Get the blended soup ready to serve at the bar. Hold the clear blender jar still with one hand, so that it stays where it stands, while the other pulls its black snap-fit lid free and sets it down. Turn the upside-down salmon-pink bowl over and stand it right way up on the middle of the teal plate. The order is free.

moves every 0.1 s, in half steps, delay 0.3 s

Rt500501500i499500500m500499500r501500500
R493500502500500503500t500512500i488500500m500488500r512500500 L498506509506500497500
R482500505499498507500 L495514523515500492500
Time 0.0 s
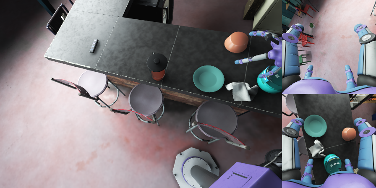C569 R622684359474587542594512533195t500390679i609500679m500609679r391500679 L377667171426567509516504599195t500610679i610500679m500390679r390500679

R461500510498496517500t500510499i489500499m500489499r511500499 L492526544532500483500
R437498516496494529500t500506499i490500499m500490499r510500499 L491536567548498474500
R417492520494496540500t500505500i489500500m500489500r511500500 L493538585561496466500
R401486523491498549500t500506500i488500500m500488500r512500500 L496536594569496460500
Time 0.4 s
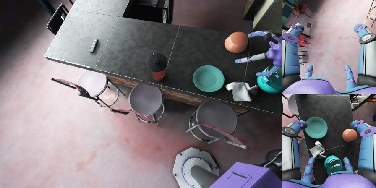C569 R617684360469585541592518534175t500403679i597500679m500597679r403500679 L376670176431570517515491598195t500610679i610500679m500390679r390500679

R394480528490500556500t500507500i487500500m500487500r513500500 L501530595571494454500
R392474529489502560500t500508500i488500500m500488500r512500500 L502524593570492453500
R403474533486506566500t500508500i488500500m500488500r512500500 L505516593567492450500
R408474536483508566500t500509500i488500500m500488500r512500500 L507508590567494447500
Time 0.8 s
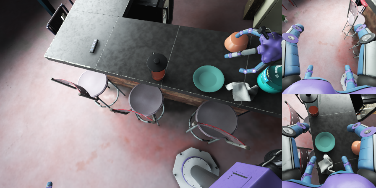C569 R596681365442574535581548533153t500410679i583500679m500583679r417500679 L376678196451572548501445584195t500610679i610500679m500390679r390500679

R418480537481510566500t500509500i488500500m500488500r512500500 L510504587565494446500
R428486538481512566500t500510500i488500500m500488500r512500500 L508502583564496444500
R440496537478514566500t500510500i488500500m500488500r512500500 L510498582562496443500
R451502536476514565500t500512500i488500500m500488500r512500500 L510496579559496440500
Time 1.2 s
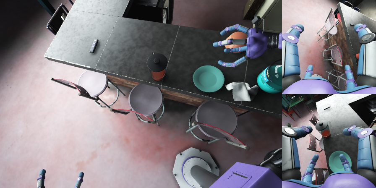C569 R576675372417545532553583520127t500421679i568500679m500568679r432500679 L379680216472558577468419549195t500610679i610500679m500390679r390500679

R460508529476514559500t500512500i488500500m500488500r512500500 L506496570558498442500
R471514523477514555500t500512500i495500500m500495500r505500500 L503494559553500448500
R477514517478514551500t500512500i495500500m500495500r505500500 L504494552549500452500
R485512513481514542500t500512500 L504494544543500458500
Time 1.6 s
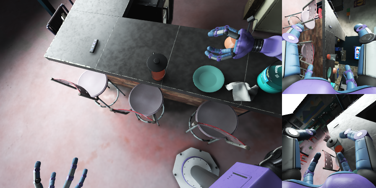C569 R565674380408511537512599500099t500436679i554500679m500554679r446500679 L381679233489529595433428514195t500610679i610500679m500390679r390500679

R490508508482512535500t500503499i492500498m500492498r508500498 L502494537539500463500
R493504505483510533500t500502500i499500500m500499500r501500500 L500496533535498464500
R496504504486508528500t500506499i491500498m500491498r509500498 L500496524528498472500
R499502501490506518500t500501501i502500501m500502501r498500501 L499496516519500482500
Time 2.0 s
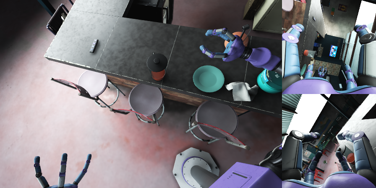C569 R562676383412488546480597486080t500449679i548500678m500548678r452500678 L382676242494501600412452495195t500610679i610500679m500390679r390500679

R499500499491504513500t500504499i495500499m500495499r505500499 L499496507514500488500
R499500499492504512500t500499500i505500501m500505501r495500501 L499498507512500489500
R501502501492504512500 L499500510511498488500
R501500501492504512500t500499501 L499498510512498487500
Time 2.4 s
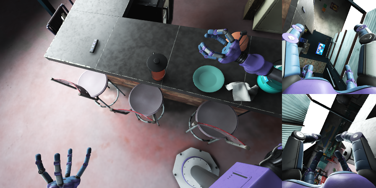C569 R561676384417479551464591478074t500451679i545500678m500545678r455500678 L382675246492486599406469488195t500610679i610500679m500390679r390500679

R500498500492504512500 L499498507512500487500
R500500500491504510500 L499498507512500489500
R500500500491504510500 L499498507512500489500
R499500501492506512500 L498498509512498487500
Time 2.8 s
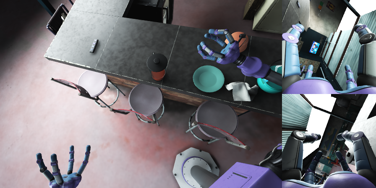C569 R561676384420475555456586474078t500451679i548500679m500548678r452500678 L382674248490479597403479485195t500610679i610500679m500390679r390500679

R500498503481508521500 L494494516524496473500
R503496508463512532500 L491492525540496455500
R502498510458512532500 L486494528545496447500
R500502506459510525500 L486496525541494446500
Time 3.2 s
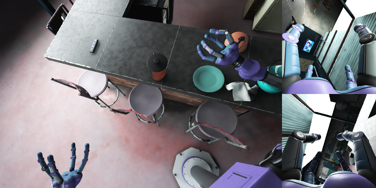C569 R562675384426472561445578469078t500451679i549500679m500549679r452500679 L381673250485469594402493482195t500610679i610500679m500390679r390500679

R503500506463506520500 L486496522538494449500
R500500506468504514500 L488498522530496455500
R499502504475502510500 L490504520521500465500
R499500501479500505500 L493504520514500470500
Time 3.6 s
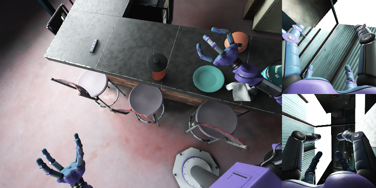C569 R563675386435479573430553453078t500451679i549500679m500549679r451500679 L377671254466452581409537484195t500610679i610500679m500390679r390500679

R500500503480498504500 L494506522514500470500
R500502506482498505500 L495504520514502470500
R500502503480498504500 L494506522515502468500
R499500504469496504500 L498514544519508450500
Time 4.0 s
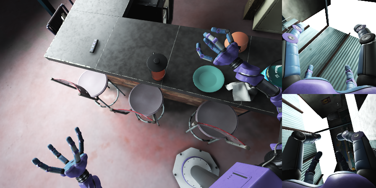C569 R563676387436488576427540445078t500451679i549500679m500549679r451500679 L375673258453452574421561490195t500610679i610500679m500390679r390500679

R500498506456494506500 L504526573523516429500
R502492507448490507500 L521534600523524418500
R508484510445486507500 L536542616518532414500
R511476518442486510500 L555546630516540414500
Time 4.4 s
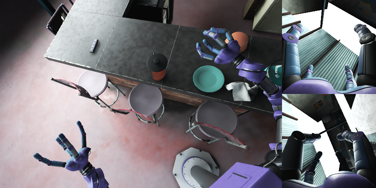C569 R563677389434503575427523435078t500451679i549500679m500549679r451500679 L374676268442461572449586505195t500610679i610500679m500390679r390500679

R513470531440488513500 L571550637514542419500
R502474545438492514500 L583556637512542422500
R487482559437498516500 L590560633509542422500
R457500566438506514500 L597562625506540422500
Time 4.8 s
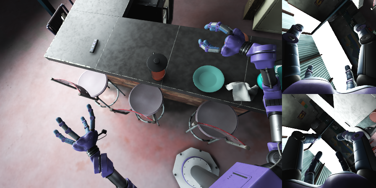C569 R564673392426527562434487426078t500451679i549500679m500549679r451500679 L386687295447487584513597523195t500610679i610500679m500390679r390500679

R430518566440514510500 L602568619503538422500
R404536553446520503500 L608572611502536423500
R387548538452522497500 L610574602500534422500
R379554517460524491500 L614576592498530422500
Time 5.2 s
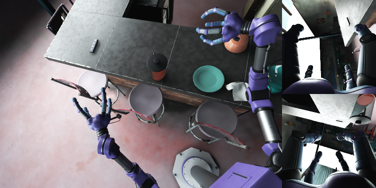C569 R556673405423544546436448443078t500451679i549500679m500549679r451500679 L408701323471506596569571516195t500610679i610500679m500390679r390500679

R377556502467524486500 L616578586493528424500
R379554485474524482500 L619578578491526424500
R380552472478524477500 L618578569488524424500
R382548458482524475500 L622576559485524424500
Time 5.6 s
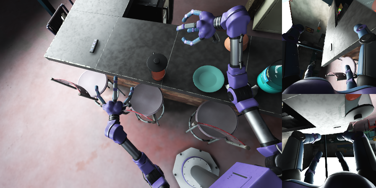C569 R531684409432562540427438471078t500451679i549500679m500549679r451500679 L434716344499515599598522497195t500610679i610500679m500390679r390500679

R387544446486522474500 L624572553484522426500
R399538441492520474500 L621566545482520430500
R415530442497518476500 L612558537481518434500
R438520452500514482500 L588544525483516450500
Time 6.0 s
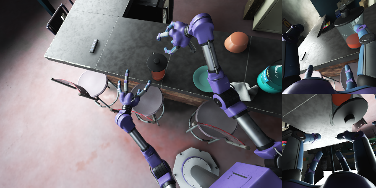C569 R506695400450578538414449493078t500451679i549500679m500549679r451500679 L462732357526518595592466482195t500610679i610500679m500390679r390500679

R460512467502510486500 L559528515488510468500
R481506483 L529516507493506483500
hold
hold
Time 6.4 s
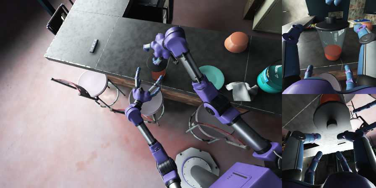C569 R493699390466585541408462502078t500451679i549500679m500549679r451500679 L482740363542516589571432479195t500610679i610500679m500390679r390500679

L499502499
R500500500 L500502500
L502504507
L506506514
L513508525
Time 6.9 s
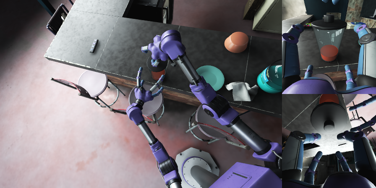C569 R492700389467585542407462503078t500451679i549500679m500549679r451500679 L484741363544515589568430479195t500610679i610500679m500390679r390500679

L517512537
R500500500 L519516544
L522516544
L520514540
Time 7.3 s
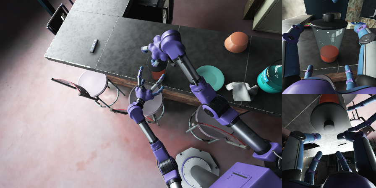C569 R492700389467585542407462503078t500451679i549500679m500549679r451500679 L486743367544515589568430478195t500610679i610500679m500390679r390500679

L517512535
L514512532
L514510529
L512508522
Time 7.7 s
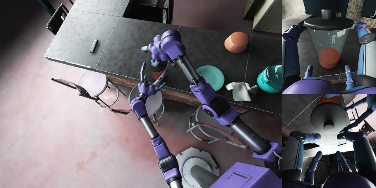C569 R492700389467585542407462503078t500451679i549500679m500549679r451500679 L490746377544515588568430478195t500610679i610500679m500390679r390500679

L508504512
L502502507
hold
hold
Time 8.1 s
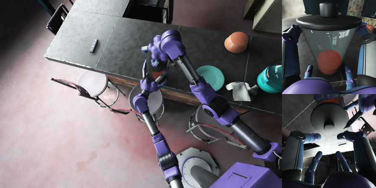C569 R492700389467585542407462503078t500451679i549500679m500549679r451500679 L493748382544515589568430478195t500610679i610500679m500390679r390500679

hold
Lt500490500i490500500m500510500r510500500
Lt500488500i488500500m500512500r512500500
Lt500489500i489500500m500511500r511500500
Lt500504500i503501500m500511500r511500500
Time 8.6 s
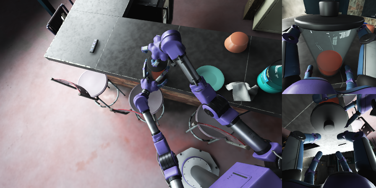C569 R492700389467585542407462503078t500451679i549500679m500549679r451500679 L493748383544516589568430479195t500609679i609500679m500391679r391500679

Lm500511500r511500500
Lm500511500r511500500
Lm500511499r511500499
Lm500511500r511500500
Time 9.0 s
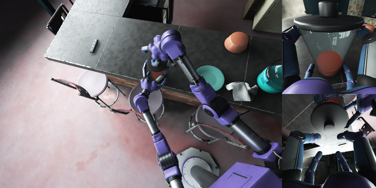C569 R492700389467585542407462503078t500451679i549500679m500549679r451500679 L493748383544516589569430479178t500605679i604499678m500407679r407500679

Lm500512500r499500500
Lt500489502i491500503m500507501r508500501
Lt500482502i480500504m499516500r518499500
Lt500476503i470500505m499526499r530499499
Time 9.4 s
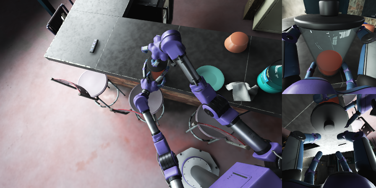C569 R492700389467585542407462503078t500451679i549500679m500549679r451500679 L493749383544516589568430479170t500607679i606500679m501417679r415501679

Lt500480503i473501504m499528498
Li476503504m499529498
Li478505503m498528498r527497498
Lm497528498
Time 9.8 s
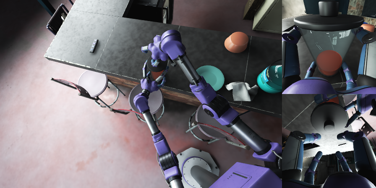C569 R492700389467585542407462503078t500451679i549500679m500549679r451500679 L493748383543516589569431479162t500601679i599497680m501419679r418501679

hold
R500504500 Li479506503m496528498r526495498
R500512500
R500524500
R499536501 Li479507503m495528498r526494498
R499542501
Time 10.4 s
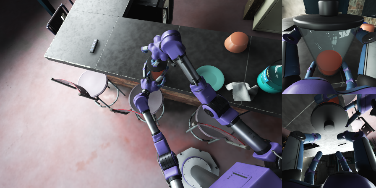C569 R492700389467585542407462503078t500451679i549500679m500549679r451500679 L493748382543516589569431479162t500601679i598497680m501419679r418501679

R500542500 Li479508503r526493498
R500536500 L500498500
R500524500
R500512500 Lm494528498r527492498
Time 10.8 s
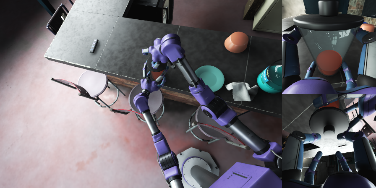C569 R492708389467585542407462503078t500451679i549500679m500549679r451500679 L493748383543516589569431479162t500601679i598497680m501419679r418501679

hold
R500502500
Lt499482503i479509503m493528498r527491498
hold
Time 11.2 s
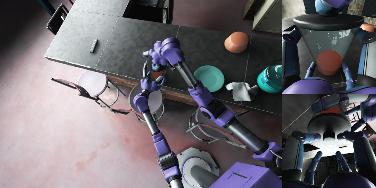C569 R492712389467585542407462503078t500451679i549500679m500549679r451500679 L493748383543516589569431479162t500600679i598497680m502419679r418501679

Rt500510500i491500500m500491500r509500500 Lt499482503i479510503m492527498r527490498
Rt500512500i489500500m500489500r511500500
Rt500512500i488500500m500489500r511500500 Lt499482503i480510503r526489498
Rt500511500i488500500m500488500r512500500
Rt500503499i496500499m500498499r502500499 Lt499482503i480511503m491526498r525489498
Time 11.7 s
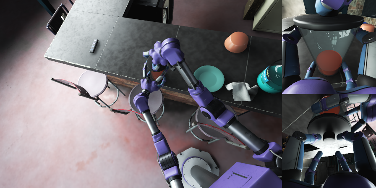C569 R492712389467585542407462503064t500459679i543500679m500542679r457500679 L493748383544516589569430479162t500600679i598497680m501419679r418500679

Rt500508495i487499494m500491495r509500495
Rt500514492i478497489m500485491r515500491 Lt499482503r526488498
Rt500516492i475497488m500482491r518500491
Rt500517493i475496489m500486494r514500494 Lt499483503i481512503
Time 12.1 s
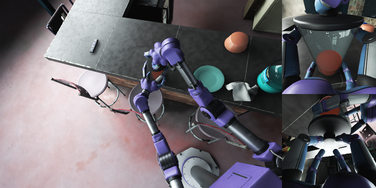C569 R492713389467585541407463503051t500463679i539502679m500533677r467500677 L493748383544516589568430479162t500600679i598497680m501418679r418500679

R500490500i476494489m500493498r507500498
R500484500t500514494i477491490m500498500r502500500
R500486500i481484491 Lt499483503m489526499r526488498
R500484500
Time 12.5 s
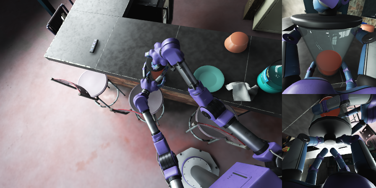C569 R492712389467585542407462503028t500468677i533510676m500516669r484500669 L493748383544516589568430479162t500600679i598497680m502418679r418500679

R501476499t500514493i483482492
R501472499 Lt499483503i482513503m489527498r525488498
R500474500
R500476500i483481492
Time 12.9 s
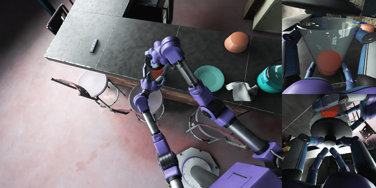C569 R492708389467585542407462503028t500467678i531510676m500515669r485500669 L493748383544516589568430479162t500600679i598497680m502418679r418500679

R500480500
R500486500
R500492500i483480492
Lt499483503i483513503m488527498
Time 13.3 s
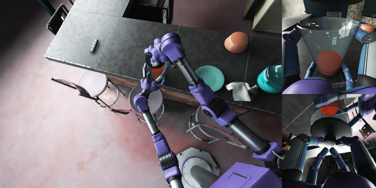C569 R492704389467585541407462503029t500467678i532509676m500515669r485500669 L493748383544516589568430479162t500600679i599497680m502418679r418499679

hold
hold
R509498508501500499500
R519498520504498498500
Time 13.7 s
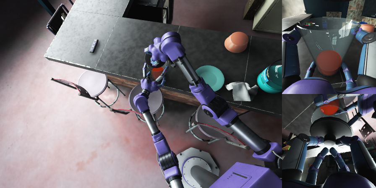C569 R492702389467585542407462503030t500466678i532508677m500515669r485500669 L493748383544516589568430479162t500600679i599497680m501418679r418499679

R537496536508496497500
R551496548512496495500
R567496563515496495500
R574504573517494493500
R578520578514494494500i483480491
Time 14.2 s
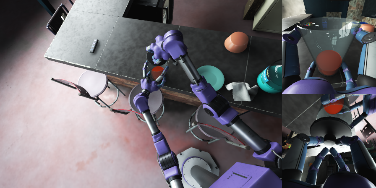C569 R497702395468583545407464499030t500466678i532508677m500515669r485500669 L493748383544516589568430479162t500600679i599497680m501418679r418499679

R570536574510496498500
R559556566504498501500 Lt499482503i484514503
R547576559499500504500
R534592549493502507500
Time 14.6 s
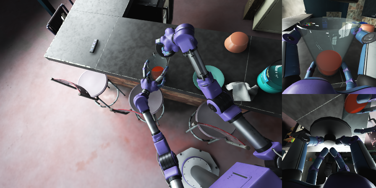C569 R513704411469580552405469492030t500466678i532507677m500515669r485500669 L493748383544516589568430479162t500600679i599497680m502418679r418499679

R525602541491504510500
R519606533491506510500
R520608529490506508500
R520598523492506506500
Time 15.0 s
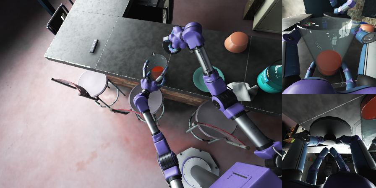C569 R522721423466580550407465493030t500466678i533507677m500515669r485500669 L493748383544516589568430479162t500600679i599497680m502418679r418499679

R519586517493506505500
R515570511
R510556507500502500500t499516492i482482491
R506546503
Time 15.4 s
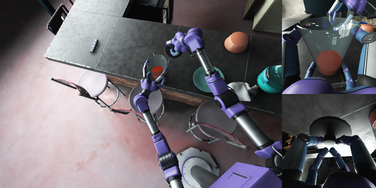C569 R526744429464581545409459500030t500466678i533507677m500515669r485500669 L493748383544516589568430479162t500600679i599497680m502418679r418499679

R501538501500502500500
R500532500
R499526499
R499518499 Lt499482503i485514502r526488498
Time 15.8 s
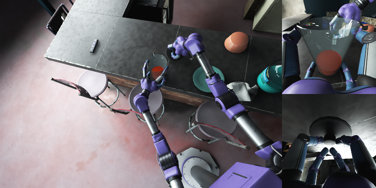C569 R528756430464582545409459502030t500466678i534507677m500515669r485500669 L493748383544516589568430479162t500600679i599497680m502418679r418499679

R500510500 Lt499482503
R500506500 Lt499482503
Lt499482503r525488498
Lt499482503
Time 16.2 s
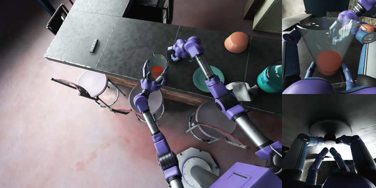C569 R528760430465582545409459502029t500467677i535507677m500515669r485500669 L493748383544516589568430479162t500600679i599497680m502418679r418499679

Lt499482503
Rt500511495i483492493 Lt499488503i489504503m492520500r519496500
Rt500504498i495496498 Lt500496501i496503501m497507500r507497500
Rt500499500i501500500m500501500r499500500 Lt500501500i501500500m500499500r499500500
Rt500496500i503499500m500503500r497500500 Lt500503500i503501500m500497500r497499500
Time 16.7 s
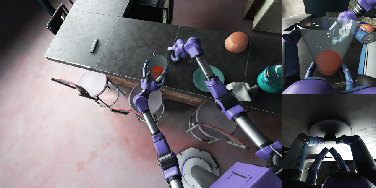C569 R528761430465582545409459502028t500467677i536507678m500515669r485500669 L493748383544516589569430479163t500600679i599496680m502418679r418500679

Rt500495500i504499500m500506501r494500501 Lt500505499i505502500m500495500r495499500
Rt500489501i509495500m500519506r481500506 Lt500510499i508504499m499473499r473499499
Rt500490502i509493501m500521508r479500508 Li508505499m498473499r469500498
Rt500495502i504495501m500519507r481500507 Lt500506500i506504499m498482499r480500499
Rm500512504r488500504 Lt500501501i502501500m499496500r496500500
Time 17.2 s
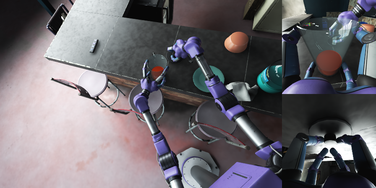C569 R528761430465582545409459502037t500463677i540507678m500519670r481500670 L493748383543516589569430479172t500605679i604496680m502413679r413500679

Rt500499501m500507502r493500502 Lt500498501i499500500r503500501
Ri499499500m500504501r496500501
R500498500t500497501m500503501r497500501 L498500496
R500494500 L497498492
